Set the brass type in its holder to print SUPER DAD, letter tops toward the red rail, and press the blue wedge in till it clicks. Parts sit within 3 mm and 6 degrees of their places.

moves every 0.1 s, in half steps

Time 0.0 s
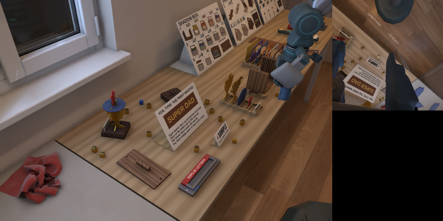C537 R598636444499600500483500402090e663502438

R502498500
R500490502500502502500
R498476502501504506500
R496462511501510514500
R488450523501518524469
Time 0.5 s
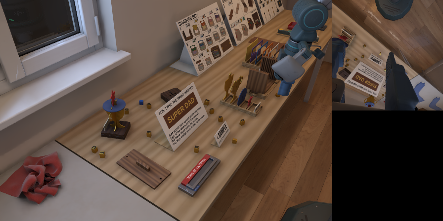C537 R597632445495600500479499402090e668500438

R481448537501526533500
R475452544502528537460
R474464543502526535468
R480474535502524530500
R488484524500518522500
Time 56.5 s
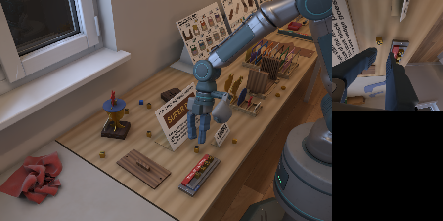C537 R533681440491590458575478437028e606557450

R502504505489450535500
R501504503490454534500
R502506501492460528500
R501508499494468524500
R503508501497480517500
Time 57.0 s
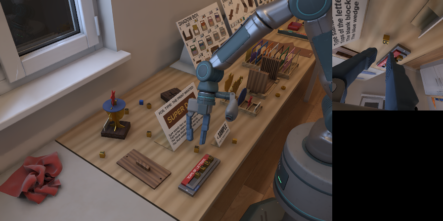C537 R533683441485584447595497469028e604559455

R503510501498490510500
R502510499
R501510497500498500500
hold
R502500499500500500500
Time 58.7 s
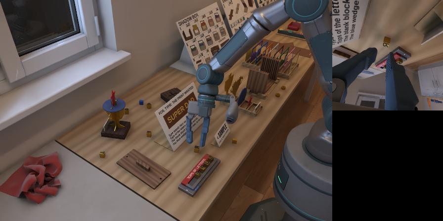C537 R533686441485583447596499472028e602560456

R501506497
R499516498499498503500
R499524498
R502526499
R502524499
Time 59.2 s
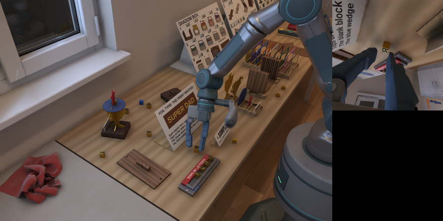C537 R533690440485583446596500473028e599563457

R502520499
R498512501
R496506501
R496500501
hold
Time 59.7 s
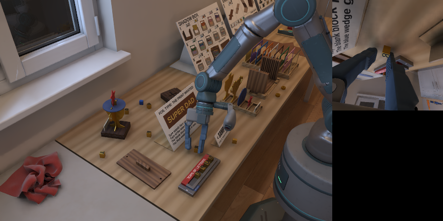C537 R532694441485583446596500473028e596565458

hold
R500498500500500500473
hold
hold
hold
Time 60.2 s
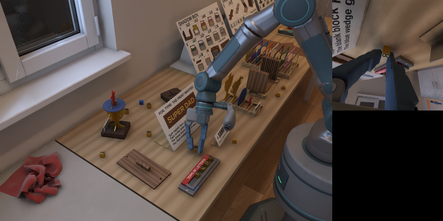C537 R531694441485583446596500473016e596565458

hold
hold
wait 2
R502482499
R502466493500502500500
R498452473503516503500
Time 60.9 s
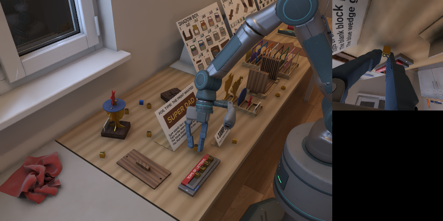C537 R532691441484583446596500472016e598563457

R491452446504530505500
R488458417504536505500
R485468399501536504500
R484478393501532502500
R485484398498526501500
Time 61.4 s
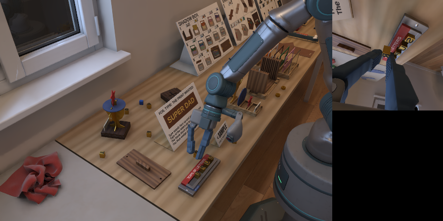C537 R528682420468584456584504446016e610555443

R489488410496514500500
R493492424493504497500
R496500450
R499508474
R501510492
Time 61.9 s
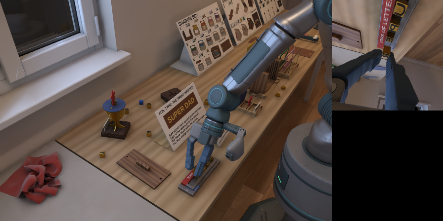C537 R526681403466583456580501440016e609556436

R502508499499500498500
hold
R501500502
hold
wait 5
R498504501497500500500
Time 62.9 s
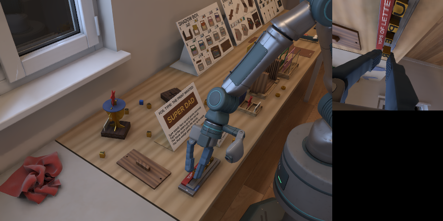C537 R526683402467583455580500440016e607556436

R496512501495500497500
R496518501
R500516500
R503510500
R503506500
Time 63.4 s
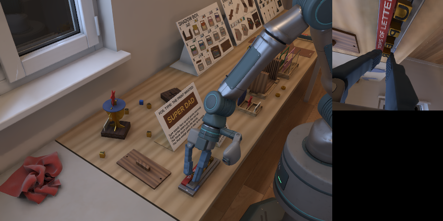C537 R525687402468582453580497440016e603559437

R503504500
hold
R503498500
R503498500
R504500502
R504502504
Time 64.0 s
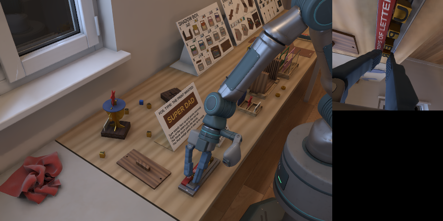C537 R525688402468582453580497440016e602559436

R508502509
R511500512
R512498516
R513496518
R513496518
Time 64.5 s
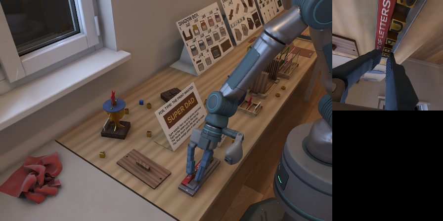C537 R527689405468582453580497441016e603558438

R515498516
R515498516
R513498518
R515498519
R515498519
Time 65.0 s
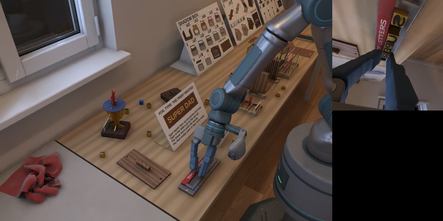C537 R530689409468582453580497440016e605558440

R515496516
R514498515
hold
R504502504
hold
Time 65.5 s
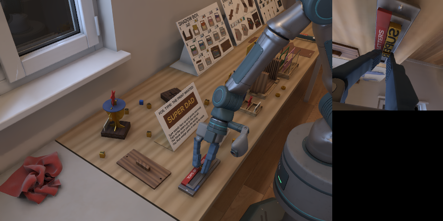C537 R532689413468582453580497440016e606557441

hold
hold
R503500500500500500514
R503500500500500500512
hold
hold
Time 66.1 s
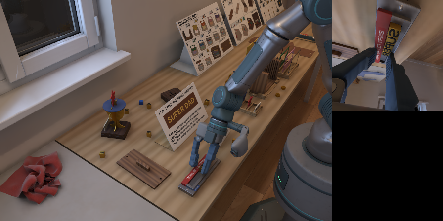C537 R532689413468582453580497441028e606557441

hold
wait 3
R504484499
R504466499499502499500
R497444506494514497500
R487434518487528493500
